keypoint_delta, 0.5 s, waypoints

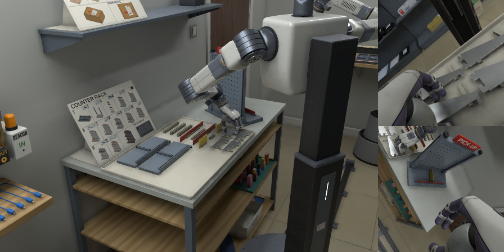R 614 341 1875, 30 94 18, -95 27 18, 32, tips 15 23 124, 23 71 125, 6 70 125, -10 40 66, -21 39 60. L 200 771 1684, 0 100 0, -86 0 50, 43, tips 15 -18 124, 24 -76 125, 6 -76 125, -10 -40 66, -22 -39 59. Base. Camera 791, -1 40 92, 100 2 0

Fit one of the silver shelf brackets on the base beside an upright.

R500500500504498499496501501t500500500i500500500m500500500l500500500 L500503501508501496493501505t500495500i500504500m500504500r500500500l500501500 B500500500
